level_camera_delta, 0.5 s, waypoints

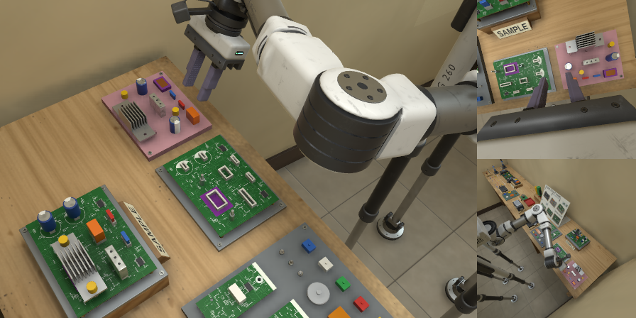R -33 627 624, -34 90 -28, -61 2 80, 35. Base. Camera 758, 5 80 60, 100 -7 0

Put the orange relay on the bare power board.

R495512531511500489500 B500500500
